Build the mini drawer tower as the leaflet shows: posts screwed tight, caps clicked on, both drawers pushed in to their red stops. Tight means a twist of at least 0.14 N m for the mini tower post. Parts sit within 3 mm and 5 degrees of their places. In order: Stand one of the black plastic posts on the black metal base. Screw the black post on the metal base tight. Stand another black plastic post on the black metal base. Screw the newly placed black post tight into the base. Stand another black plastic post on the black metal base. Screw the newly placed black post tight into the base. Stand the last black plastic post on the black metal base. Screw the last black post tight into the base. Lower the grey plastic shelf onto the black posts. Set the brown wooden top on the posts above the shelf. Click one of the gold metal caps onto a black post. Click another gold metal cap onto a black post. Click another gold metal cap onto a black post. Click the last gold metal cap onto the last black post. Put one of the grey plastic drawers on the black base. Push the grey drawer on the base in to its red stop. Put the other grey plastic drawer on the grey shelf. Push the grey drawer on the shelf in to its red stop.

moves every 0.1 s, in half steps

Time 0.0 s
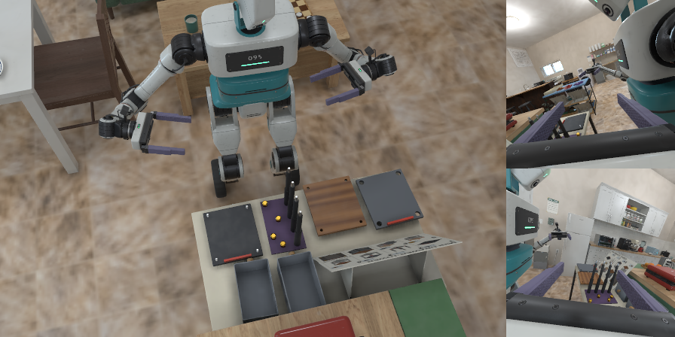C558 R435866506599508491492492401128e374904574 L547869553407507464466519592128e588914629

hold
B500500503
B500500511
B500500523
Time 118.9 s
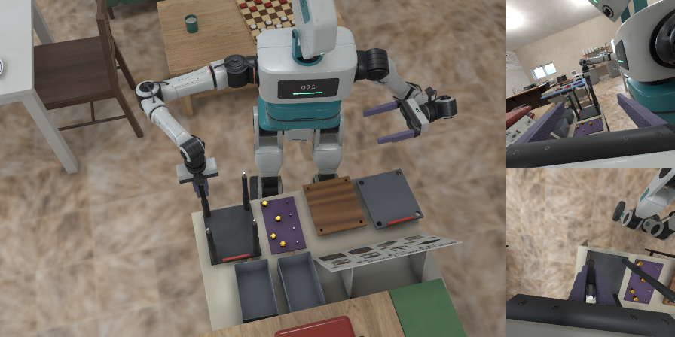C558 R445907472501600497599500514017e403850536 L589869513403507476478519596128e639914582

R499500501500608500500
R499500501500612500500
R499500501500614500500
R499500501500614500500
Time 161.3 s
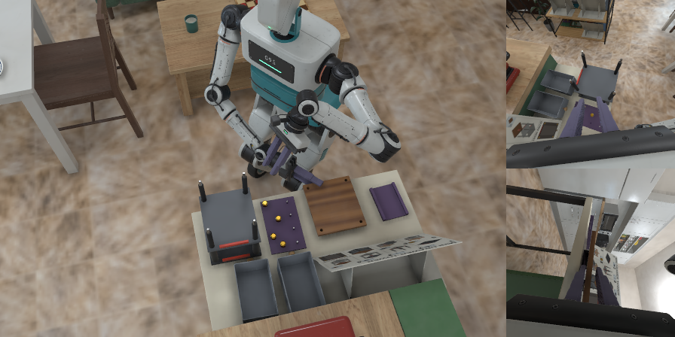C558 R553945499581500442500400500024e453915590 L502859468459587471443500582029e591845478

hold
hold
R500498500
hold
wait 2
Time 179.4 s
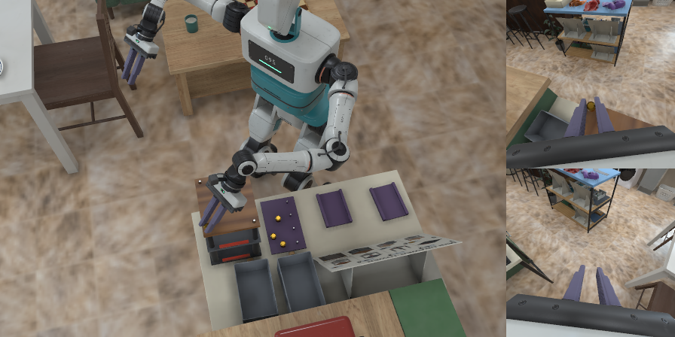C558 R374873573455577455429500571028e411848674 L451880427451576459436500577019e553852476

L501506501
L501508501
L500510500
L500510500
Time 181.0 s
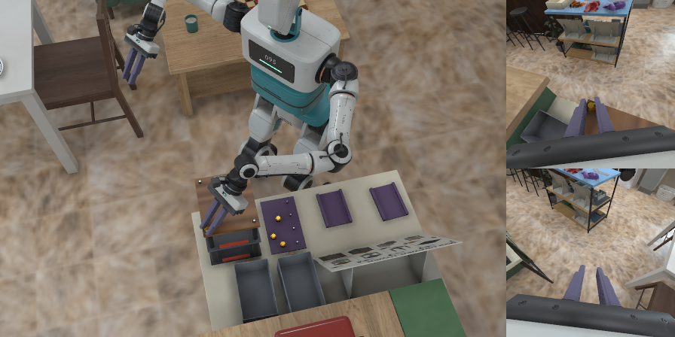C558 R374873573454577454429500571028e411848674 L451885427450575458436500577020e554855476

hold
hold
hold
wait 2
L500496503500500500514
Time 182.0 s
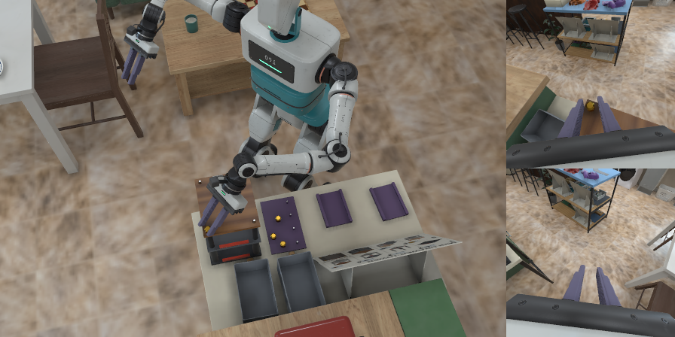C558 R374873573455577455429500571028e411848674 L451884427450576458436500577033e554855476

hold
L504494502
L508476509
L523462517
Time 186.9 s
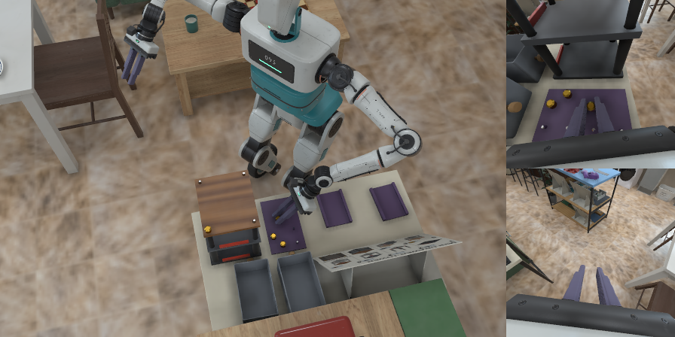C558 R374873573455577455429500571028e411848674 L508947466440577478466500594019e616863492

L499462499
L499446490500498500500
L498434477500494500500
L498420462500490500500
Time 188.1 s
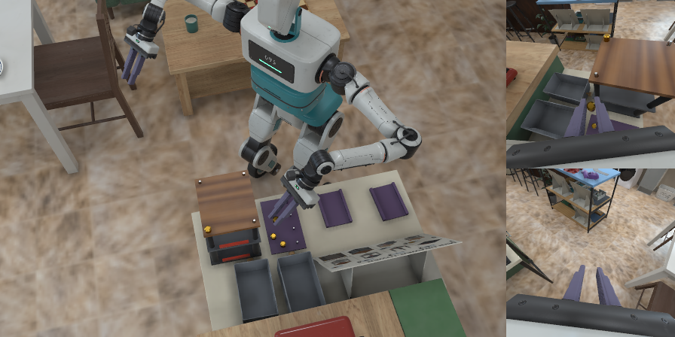C558 R374873573454577455429500571028e411848674 L504891437446577465444499583019e611856488

L439416468499484499500e416490452
L427434482497486500500e412490456
L431456492499488501500
L453486496499492501500
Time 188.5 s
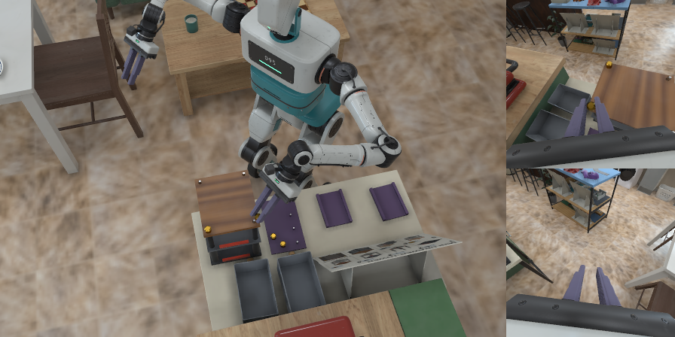C558 R374873573455577455429500571028e411849673 L490878434450577460437500578019e593853479

L475512499
L490516498
hold
hold
hold
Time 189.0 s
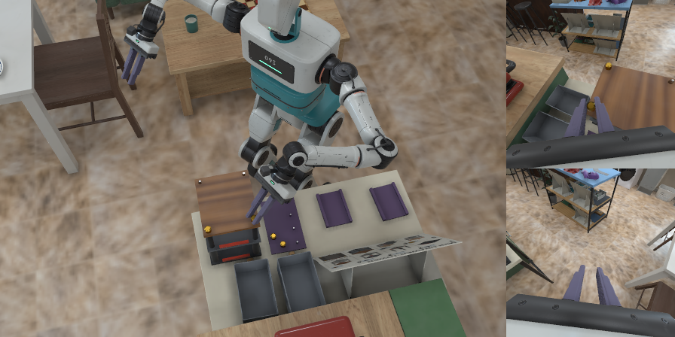C558 R374873573455577455429500571028e411849673 L488880434450576459436500577019e590854478

L500504500
L501508501499500499500
L501510501
L500510500
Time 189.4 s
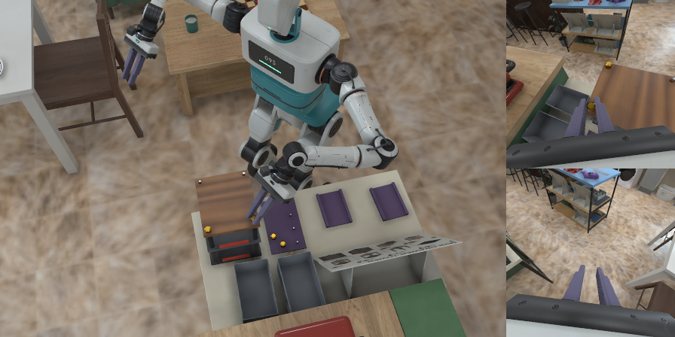C558 R374873573455577455429500571028e411849673 L488882434451576458436501577019e591854478

L500510500
L500510500
L500510500
L500510500
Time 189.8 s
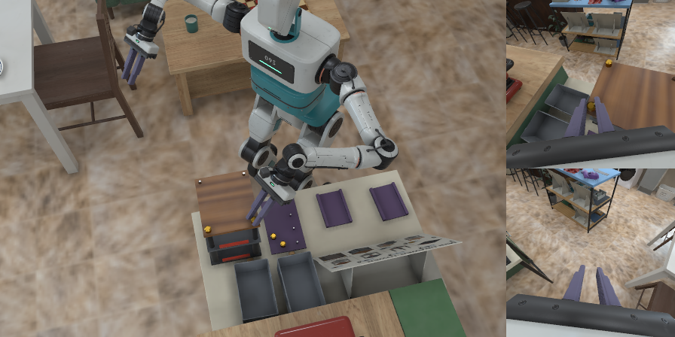C558 R374873573455577455429500571028e411849673 L488884434451577458436501577019e591855478

L500510500
L500512500
L500516500
L500520500
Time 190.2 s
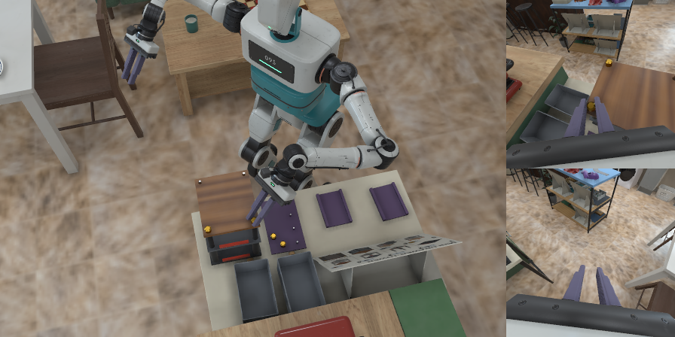C558 R374873573455577455429500571028e411849673 L488884434450576458436501577019e592855478

L500524500
L501530501
L501532501
L501534501
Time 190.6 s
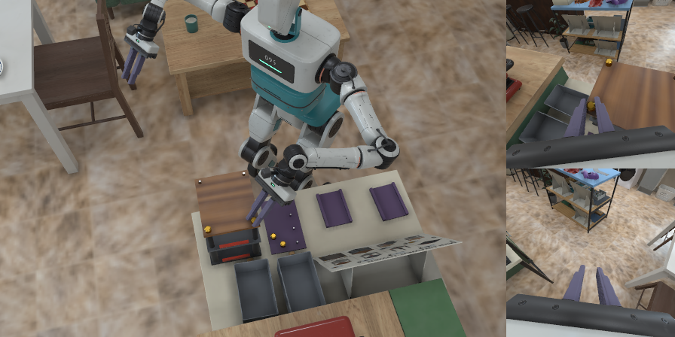C558 R374873573455577454429500571028e411849673 L488886434449575457436501577020e592856479

L500534500
L499502499500500500500
L501502499503500497500
hold
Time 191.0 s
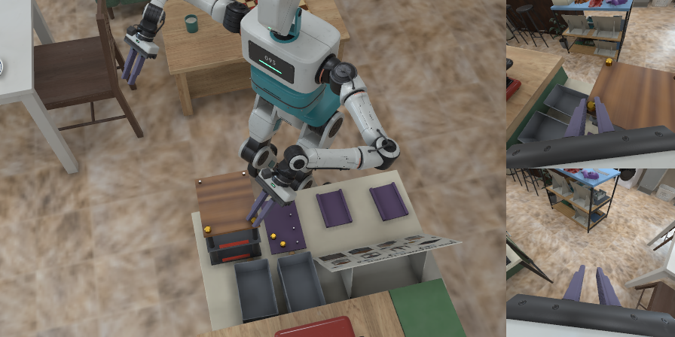C558 R374873573455577455429500571028e411849673 L488886434449575457436500577019e592856479

L500502500
hold
hold
L500502500500500497514
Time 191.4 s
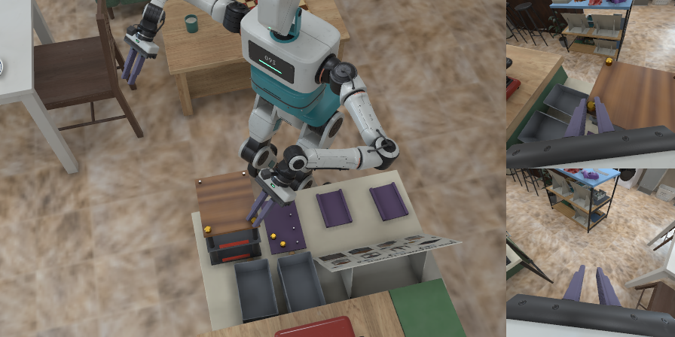C558 R374873573455577455429500571028e411849673 L488886434450576458436500577019e592856479

L500504500502500496500
hold
hold
L500502503
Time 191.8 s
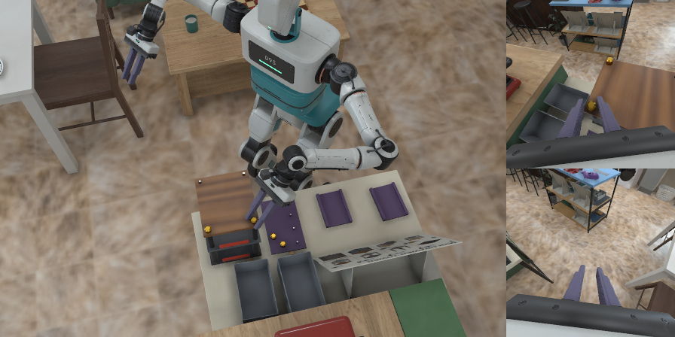C558 R374873573455577455429500571028e411849673 L488886434451577458436501577033e591856478

L504488507
L512472511
L533470519
L555484528500500500503
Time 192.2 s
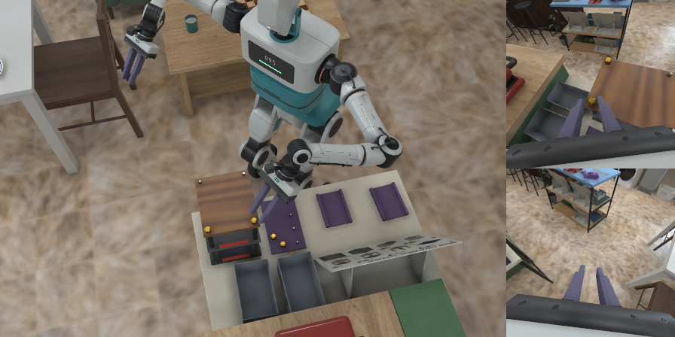C558 R374873573455577455429500571028e411849673 L493881437451577458436501577033e594854479

L562510530
L557534527
L547550522
L537556520
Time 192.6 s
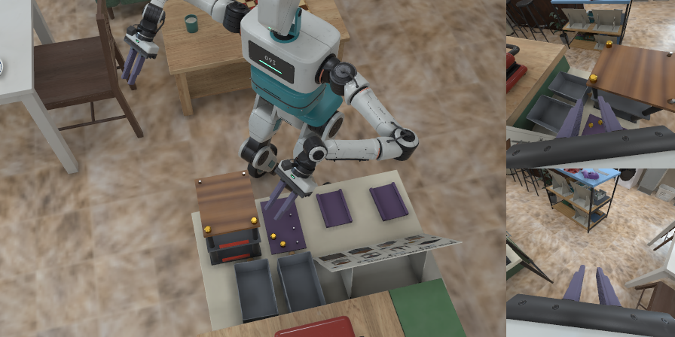C558 R374873573455577455429500571028e411849673 L505889443451576458436501577036e608855486

L527556518
L520558517501500499500
L515568516
L513582518
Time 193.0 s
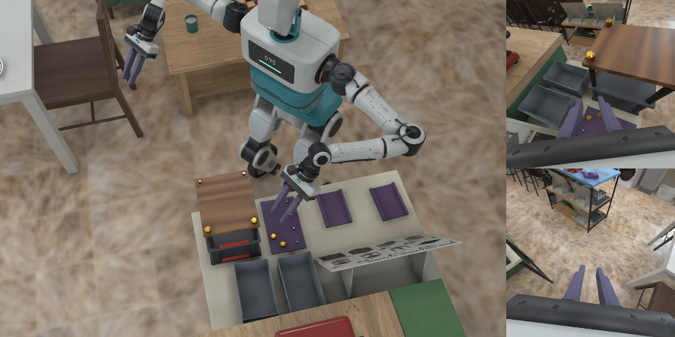C558 R374873573455577455429500571028e411849673 L509903447451577459436501577036e615856491

L512588519
L506588519
L503578516
L502564514501500499500
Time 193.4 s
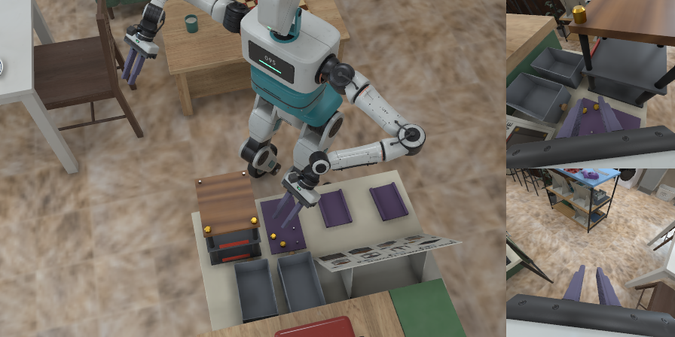C558 R374873573455577455429500571028e411849673 L511922450452577459436501577036e616858492

L502564511
L501570513
L501564513
L501548507
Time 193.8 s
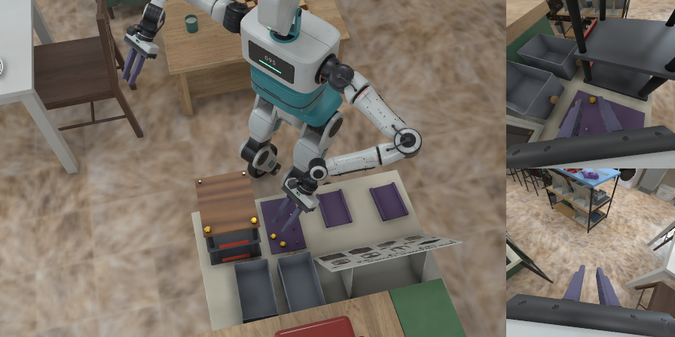C558 R374873573455577455429500571028e411849673 L511935453452578459436501577036e615862492

L501528504
L500510503e497496497
hold
hold
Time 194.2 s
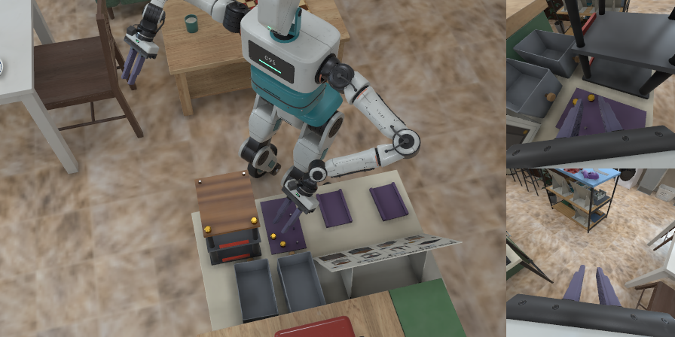C558 R374873573455577455429500571028e411849673 L511938453452577459436501577036e614862491

L492510494501498501500
L482522486501498501497
L478532482
L478534482
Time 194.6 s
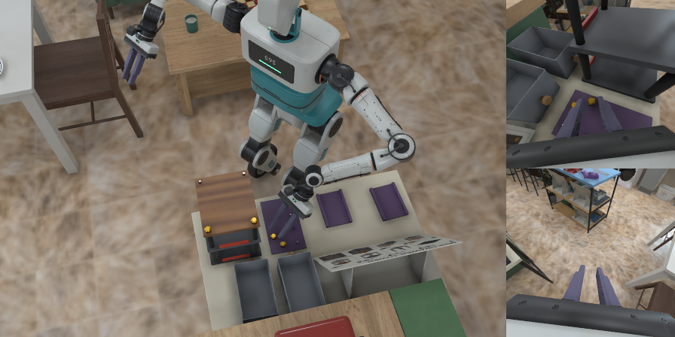C558 R374873573455577455429500571028e411849673 L507943450452578459436500576035e611865489

L480532483
L485526486
L490514492
hold
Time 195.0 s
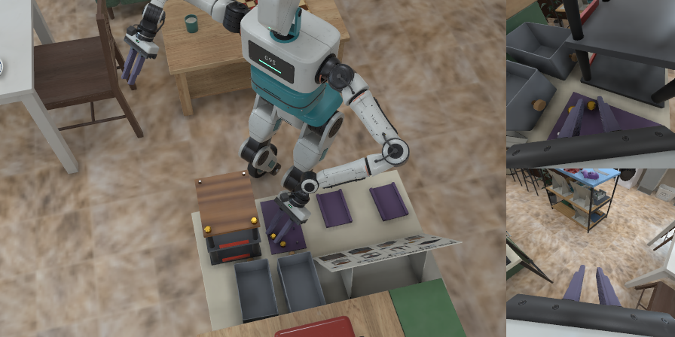C558 R374873573455577455429500571028e411849673 L504948448452577459436500576033e606869487

hold
hold
L500500500499500501466
hold
L500500500500500500500
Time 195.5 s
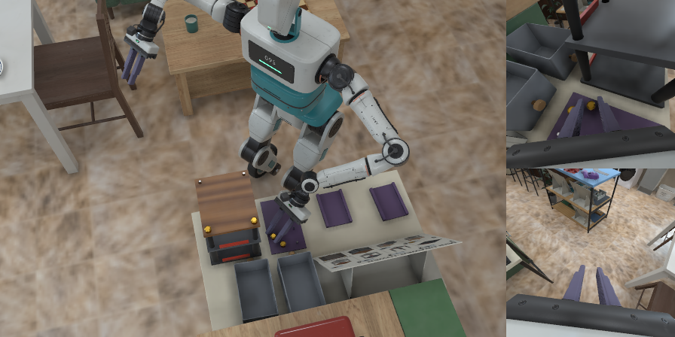C558 R374873573455577455429500571028e411849673 L504947448451577459436500576033e607869487

hold
hold
hold
hold
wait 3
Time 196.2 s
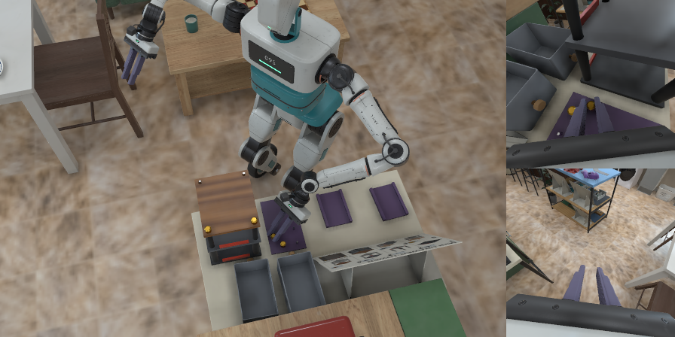C558 R374873573455577455429500571028e411849673 L504948448451577459436500576019e607869487

L500480500
L501460501
L498442510
L493430519
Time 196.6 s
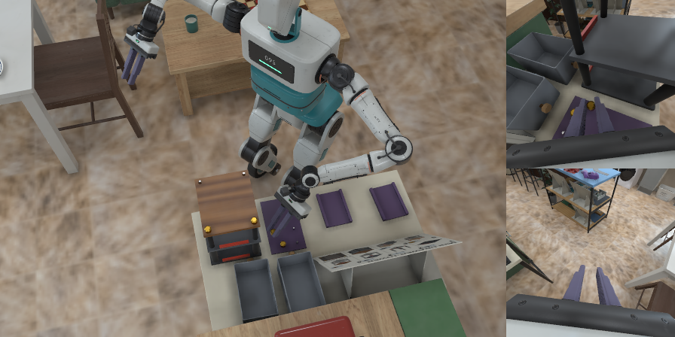C558 R374873573455577455429500571028e411849673 L504938450451577459435500576019e608867488

L490414531
L485400540
L485394546
L485394549e491472490
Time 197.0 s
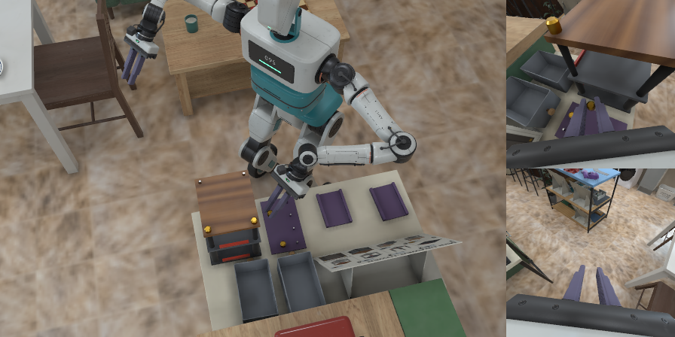C558 R374873573455577455429500571028e411849673 L501916459451577459435500576019e609862487

L483392547
L483392547
L483392547
L480392547
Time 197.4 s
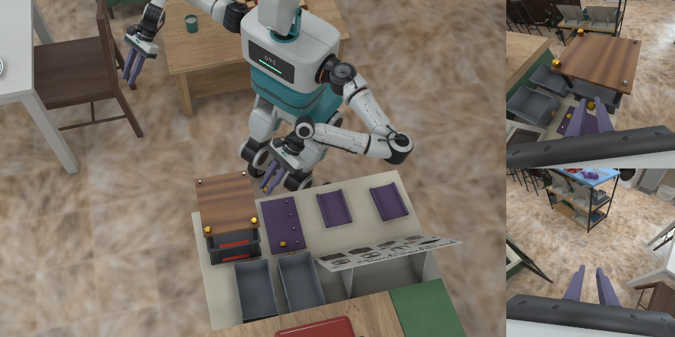C558 R374873573454577455429500571028e411849673 L498892469451577459435500576019e604857484

L469396544
Re501500499 L453404540e410464465
L422430524e389468466
L398458509e377478474
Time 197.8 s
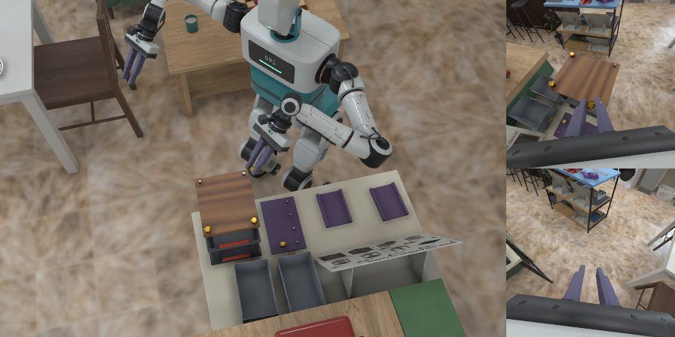C558 R374873573454577455429500571028e411849673 L484874476452578459436500576019e585850476

L384488497e382486485
L382504488
L380510484
L383512484
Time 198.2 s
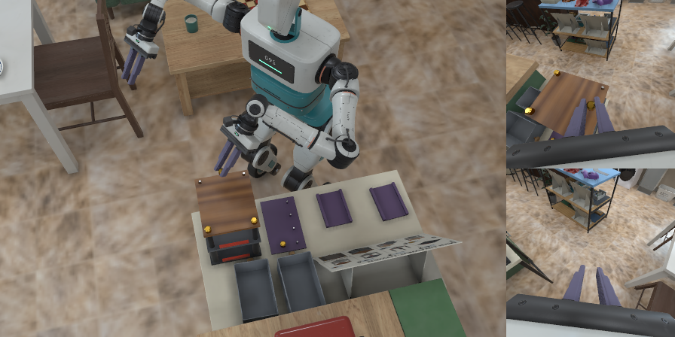C558 R374873573454577455429500571028e411848673 L459875473452578459435500576019e559848475

L397516485499502501500
L416518487
L448524490
L476530494
